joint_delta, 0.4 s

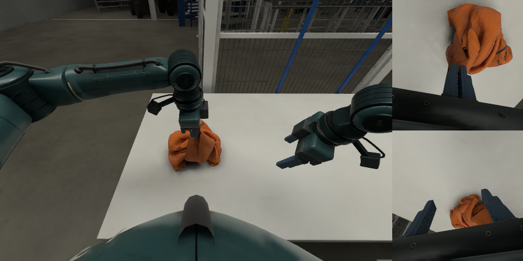R joints 93 79 -91 137 82 -73 -1, 370 -251 996, 31 18 -93, -84 52 -18, 80. L joints 91 20 -86 104 83 -88 -7, 436 7 1005, 16 -8 -98, 99 0 16, 3. Torso joints 406. Base. Head 0 45. Camera 111 0 1336, 71 0 -71, 0 -100 0

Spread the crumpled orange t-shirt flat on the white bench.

R501500501500501499500500 L547500513510504491509497 B500500500
